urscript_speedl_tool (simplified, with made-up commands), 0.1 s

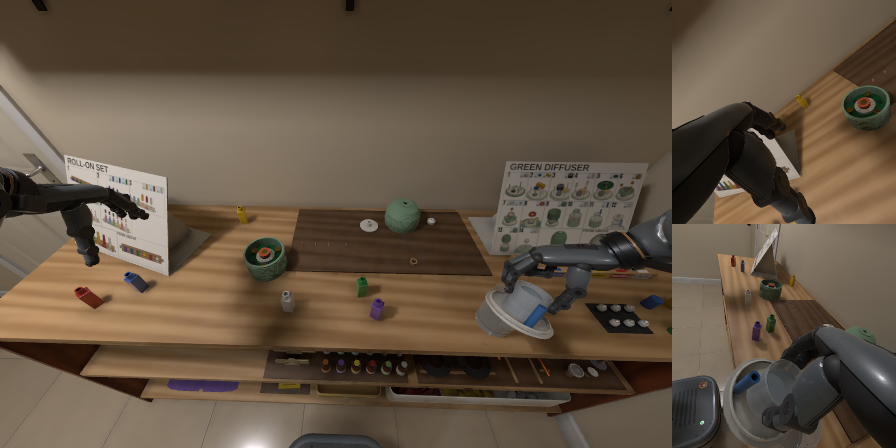R 383 411 235, -26 92 -30, -75 1 66, 54, tips 17 10 124, 27 81 125, 6 81 125, -14 43 57. L -417 312 306, -1 100 -1, -3 -1 -100, 96, tips 17 13 122, 29 -106 123, 6 -107 125, -18 -107 121. Base. Head 2 43. Camera 603, 0 68 73, 100 0 0

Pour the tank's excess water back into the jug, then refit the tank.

right: speedl(in_tool([-0.006, 0.003, 0.013, -0.01, -0.69, 0.03]), a=5)
right: rq_move(150)
right: set_thumb([0.000, 0.000, 0.000])
right: set_index([0.000, 0.000, 0.000])
right: set_middle([0.000, 0.000, 0.000])
right: set_ring([0.000, 0.000, 0.000])
left: speedl(in_tool([0.000, 0.000, 0.000, 0.00, 0.00, 0.00]), a=5)
left: rq_move(0)
left: set_thumb([0.000, 0.000, 0.000])
left: set_index([0.000, 0.000, 0.000])
left: set_middle([0.000, 0.000, 0.000])
left: set_ring([0.000, 0.000, 0.000])
set_base([0.000, 0.000, 0.00])
set_head([0.00, 0.00])
